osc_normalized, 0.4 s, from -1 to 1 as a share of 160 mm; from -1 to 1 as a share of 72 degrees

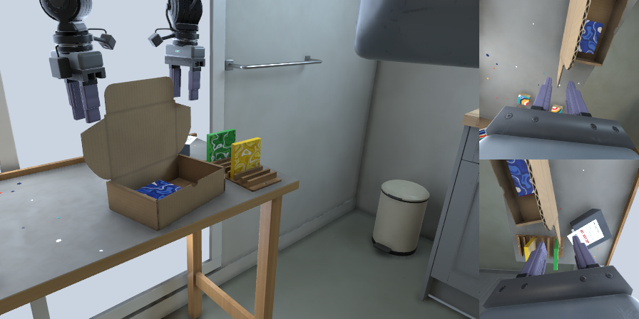R 591 -147 229, 0 6 -100, 100 -1 0, 52. L 592 143 228, -1 -5 -100, -100 0 1, 30. Base. Camera -47 564 410, 51 -78 -36, -83 -55 3

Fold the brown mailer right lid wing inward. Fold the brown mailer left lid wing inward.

[-0.002, 0.013, -0.221, 0.000, 0.001, -0.006, 0.62, -0.001, -0.014, -0.220, 0.000, 0.000, 0.000, 0.63, 0.000, 0.000, 0.000]
